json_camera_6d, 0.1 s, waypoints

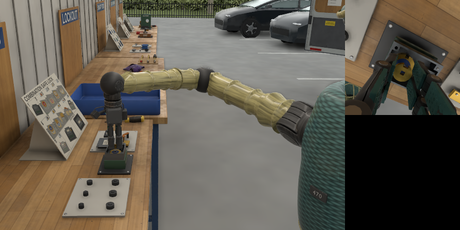R -219 105 1366, -1 94 34, -21 -33 92, 27. Base. Camera 660, 2 -94 -33
{"arm": {"position": [-0.219, 0.105, 1.366], "rotation": [-0.977, 0.063, -0.205, -0.214, -0.334, 0.918], "gripper": 0.027}, "base": [0.000, 0.000, 0.000]}

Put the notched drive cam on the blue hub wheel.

{"arm": {"position": [-0.219, 0.105, 1.364], "rotation": [-0.978, 0.060, -0.200, -0.209, -0.335, 0.919], "gripper": 0.021}, "base": [0.000, 0.000, -0.001]}
